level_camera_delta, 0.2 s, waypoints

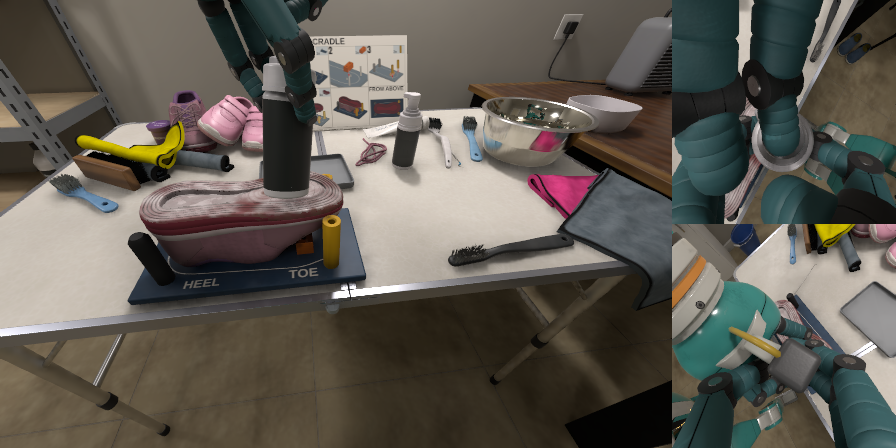R -45 -2 270, -59 81 -3, 38 31 87, 4, tips 0 -12 146, 12 10 147, -12 8 145. L -40 75 251, 38 92 4, 54 -19 -82, 25, tips 0 21 144, 12 -19 145, -12 -23 146. Base. Head -6 41. Camera 294, 0 66 75, 100 0 0

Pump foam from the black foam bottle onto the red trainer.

R500516498499499498504t500498501i500500500m500506503 L502495502501500499485t500482493i500512496m500516495 B501500500 E499496
